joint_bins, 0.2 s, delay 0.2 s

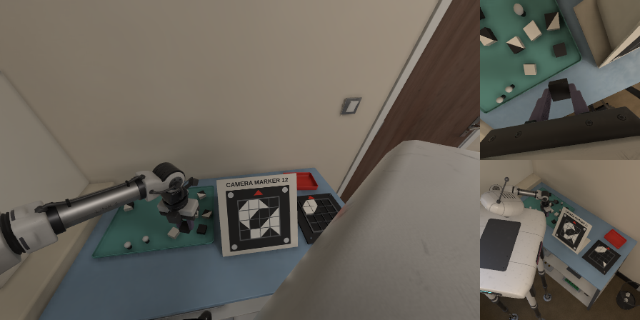R joints -47 109 93 129 -103 -77 -30, 594 -113 155, 1 1 -100, -77 -64 -1, 35. Torso joints 662. Base. Head -40 37. Camera 236 -56 668, 61 -52 -60, -65 -76 0

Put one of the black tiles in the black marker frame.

152 132 124 142 125 132 95 58 129 128 128 128 128 128
